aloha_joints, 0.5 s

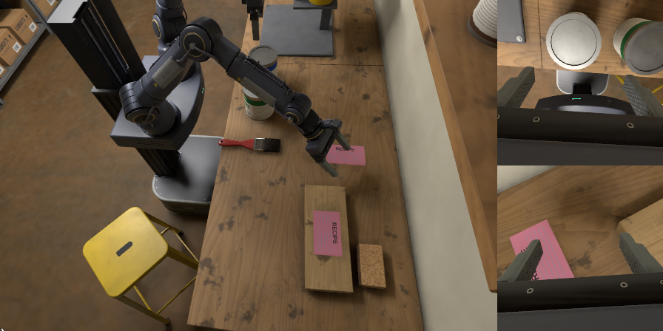R joints -23 55 -51 73 20 18 5, 723 -324 73, 65 -27 -71, -39 -92 -1, 96. L joints -45 24 -19 76 -10 90 28, 437 67 258, 0 0 -100, 0 -100 0, 110. Torso joints 506. Camera 558 -795 850, -13 48 -87, 99 12 -8
[-0.791, 0.427, -0.331, 1.321, -0.175, 1.577, 0.489, 1.00, -0.403, 0.965, -0.895, 1.266, 0.348, 0.314, 0.084, 0.87, 0.506]

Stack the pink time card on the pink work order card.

[-0.791, 0.427, -0.331, 1.321, -0.175, 1.577, 0.489, 1.00, -0.191, 0.871, -0.477, 1.305, 0.267, 0.206, -0.292, 0.87, 0.506]
